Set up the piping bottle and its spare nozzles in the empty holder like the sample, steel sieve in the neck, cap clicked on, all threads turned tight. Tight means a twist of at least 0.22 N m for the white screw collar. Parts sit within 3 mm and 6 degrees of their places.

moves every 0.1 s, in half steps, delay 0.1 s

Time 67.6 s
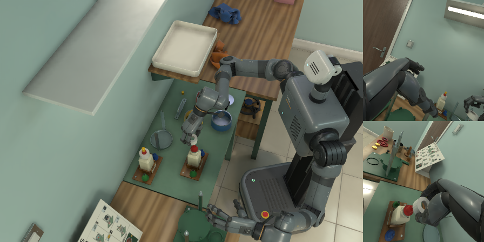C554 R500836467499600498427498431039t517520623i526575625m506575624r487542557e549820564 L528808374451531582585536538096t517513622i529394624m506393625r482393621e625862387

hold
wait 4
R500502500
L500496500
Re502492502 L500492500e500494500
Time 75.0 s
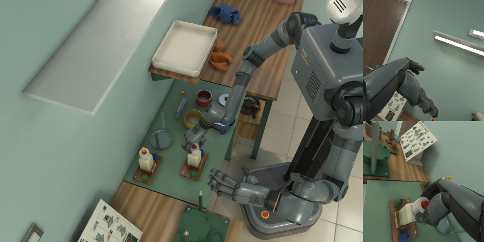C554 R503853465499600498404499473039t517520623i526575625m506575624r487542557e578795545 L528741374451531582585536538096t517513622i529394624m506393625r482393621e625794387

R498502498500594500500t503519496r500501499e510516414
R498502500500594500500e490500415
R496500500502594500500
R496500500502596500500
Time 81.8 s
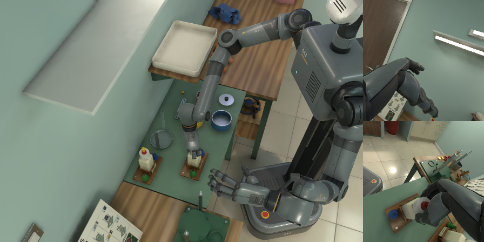C554 R502853465501597522497522403040t516519623i526576625m506576624r487541558e543758542 L528741374451531582585536538096t517513622i529394624m506393625r482393621e625794387

R498500502500590500500
R498500504500592500500
R498500504502596500500
R500502504502600500500
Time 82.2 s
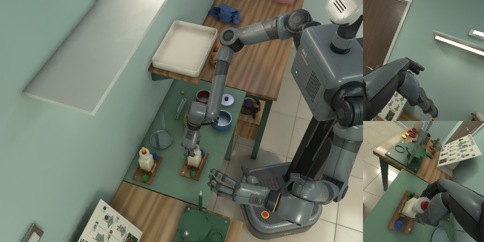C554 R502853465516597516436522426040t516519623i526576625m506576624r487542556e548764549 L527741374451531582586536538096t517513622i529394624m506393625r482393621e625794387

R500500502502602502500
R502500502502604502500
R502500502502604500500e524540467
R502500504502602498500
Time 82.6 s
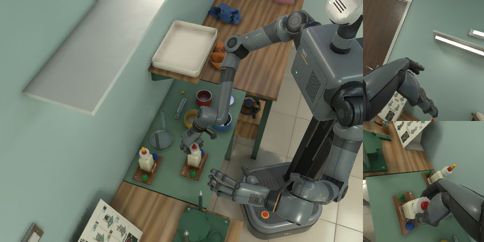C554 R502853465522598503404522482040t517519623i526576625m506576624r487542556e553773547 L528741374451531582586536538096t517513622i529394624m506393625r482393621e625794387

R502500502502602498500
R504500502502602500500e517530443
R504498502502604500500
R504498500502604498500
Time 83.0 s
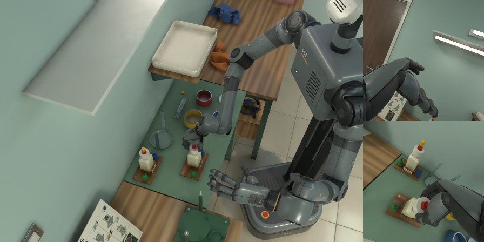C554 R502853465517597485424523561040t516519623i526576625m506576624r487542556e558781534 L527741374451531582586536538096t517513622i529394624m506393625r482393621e625794387

R506498500500604498500e514514429
R506498500500604498500
R506498498500588498500
R506500498502558498500
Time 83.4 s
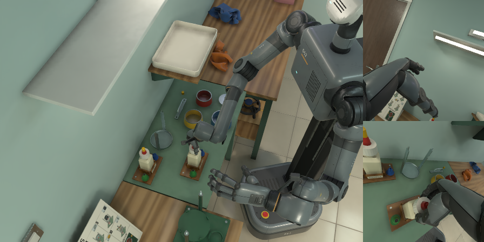C554 R502853465504597477478523595040t517519623i526576625m506576624r487542556e560783523 L527741374451531582585536538096t517513622i529394624m506393625r482393621e625794387

R504500498500530498500t504519496r500501500
R502498498500514500500
hold
hold
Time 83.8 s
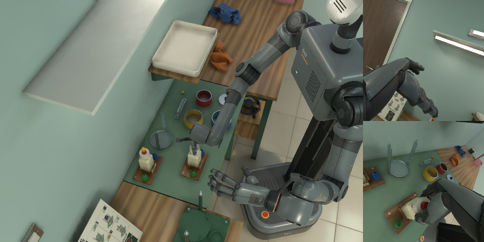C554 R503853465500597478499522597040t518519624i526576625m506575624r486543556e562783517 L528741374451531582585536538096t517513622i529394624m506393625r482393621e625794387

hold
hold
hold
R500498498t501519496
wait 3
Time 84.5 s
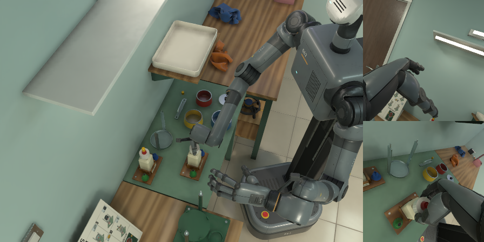C554 R503853465500598478499522598040t518519624i526576625m506575624r486543556e562783516 L528741374451531582585536538096t517513622i529394624m506393625r482393621e625794387

Rt501511498i500494499m500495499
R500498500498496500500t500501500i500499500m500499500
R500498500498488500500t500499500i500501500m500501500
R500498500498474500500t500499500i500501500m500501500
R498500500500446500500t500499500i500502500m500502500e490500540
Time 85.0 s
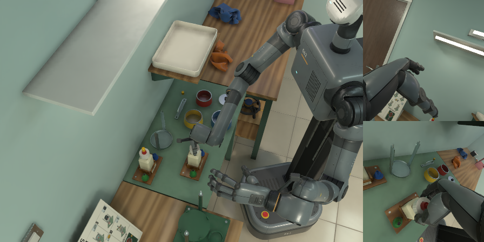C554 R503853465501597477492523597044t518517624i526577625m506577624r486543556e562783517 L528741374451531582585536538096t517513622i529394624m506393625r482393621e625794387

R498500500500418500500t500498500i500503500m500503500
R498502502500404500500t500492500i501507500m500508500r500499503
R498502500500402500500t499493500m500506500r500499505
R498502500500404500500t499495500i500504500r500499505e483480565
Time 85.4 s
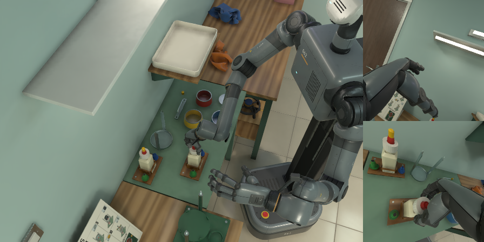C554 R502853465515597484432522569056t518511624i527584625m506583625r487542559e559782531 L528741374451531582585536538096t517513622i529394624m506393625r482393621e625794387

R498500498500404500500t499499500r500499505
R498500498500404500500i500499500r500499505
R500500498498404500500r500499504e483470551
R500502498498404500500r500499503
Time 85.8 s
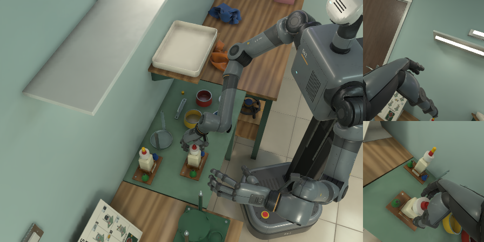C554 R502853465522597498403522507058t517509624i527584625m506584625r487541565e555776543 L528741374451531582585536538096t517513622i529394624m506393625r482393621e625794387

R500500498500404500500
R500500498500404500500e477458525
R500500498498404500500
R500500498498404500500
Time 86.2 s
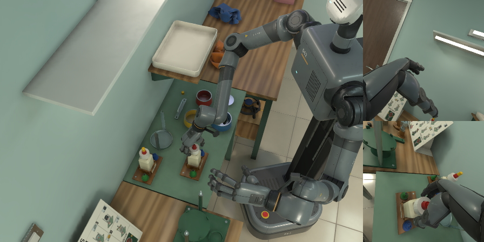C554 R502854465517598513423522441058t517509624i527584625m506584625r487540566e550768549 L528741374451531582585536538096t517513622i529394624m506393625r482393621e625794387

R500500498500404500500
R500498498500408500500
R500498500500412498500e470454466
R502498500500412498500
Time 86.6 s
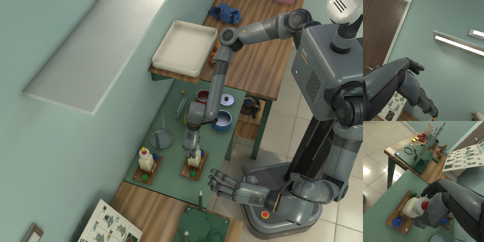C554 R502854465505598522478522405058t517509624i527584625m506584625r487540566e544758545 L528741374451531581585536538096t517513622i529394624m506393625r482393621e625794387

R502496498500412500500
R502496498500410500500
R502498498500406500500
R502498500500420500500
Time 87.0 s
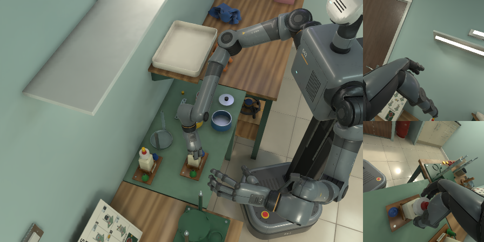C554 R502853465490598520542522412058t517509624i527584625m506584625r487540566e543759535 L528741374451531581585536538096t517513622i529394624m506393625r482393621e625794387

R502498500500448500500
R500498500500472500500
hold
R500500502502496500500
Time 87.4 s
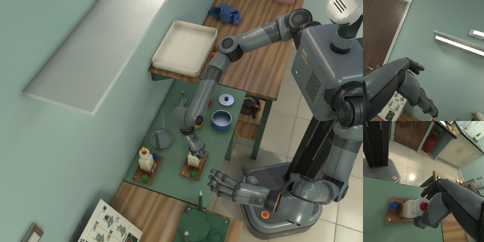C554 R502853464485598516563522425058t517509624i527584625m506584625r487540566e543759531 L528741374451531582585536538096t517513622i529394624m506393625r482393621e625794387

hold
R500500500500500500500
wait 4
R500502502
hold
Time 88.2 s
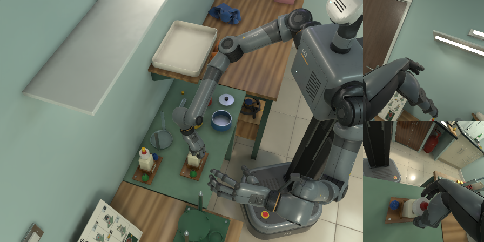C554 R502853464485598517564522426058t517509624i527584625m506584625r487540566e543759530 L528741374451531582585536538096t517513622i529394624m506393625r482393621e625794387

hold
Rm500499500
R500498502500502500500t500506500i499494500m500494500
Rt500511500i499488500m500488500
R500500502500504500500t500511500i499488500m500488500
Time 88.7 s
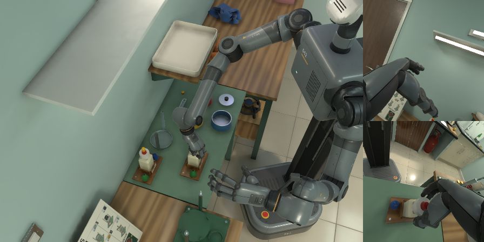C554 R502853465486598517563522425052t517512624i527581625m506581625r487540566e543759531 L528741374451531582585536538096t517513622i529394624m506393625r482393621e625794387

R500500500500506500500t500510500i500495500m500495500e496494502
R500500500500514500500t501503499i500499499m500499499
R498500500500528500500t501511498i500496499m500496498r500500498
R498502500500556500500t502517496i499491498m500491497r500500497
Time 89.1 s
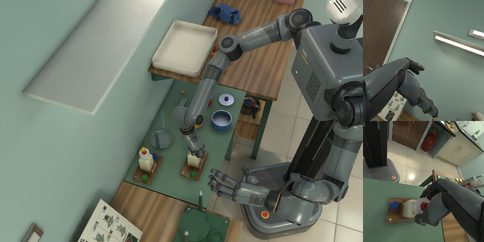C554 R502853465487598518556522420044t517516624i526576625m506576625r487540566e542759533 L528741374451531582585536538096t517513622i529394624m506393625r482393621e625794387

R498502500500580500500t502519496i499490498
R498502502500590500500t502519496i499488498m500489497r500500497e500482546
R498502502500590500500r500500497
R498502502500590500500e508504538
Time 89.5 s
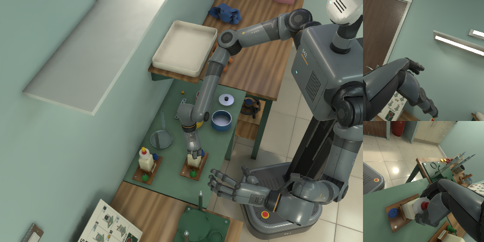C554 R502853465499598522504522403041t517518623i526575624m506576624r487540563e542756542 L528740374451531582585536538096t517513622i529394624m506393625r482393621e625794387

R498502502500588500500r500500497
R498502504500590500500
R498502504502594500500
R498502504502598500500r500501498
